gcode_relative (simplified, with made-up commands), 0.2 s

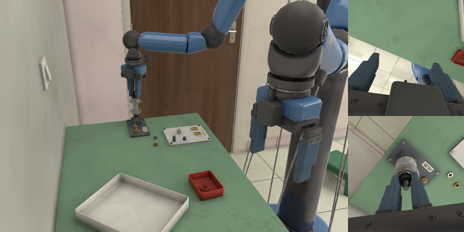R 511 -413 146, 1 0 -100, -60 80 0, 21. L 596 456 327, 0 0 -100, 0 -100 0, 94. Base. Camera 988 793 631, -44 -80 -42, -88 48 0

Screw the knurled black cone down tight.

T1 G91 G1 X-0.2 Y0.0 Z-0.3 A-0.2 B0.1 C-22.7 S0.2
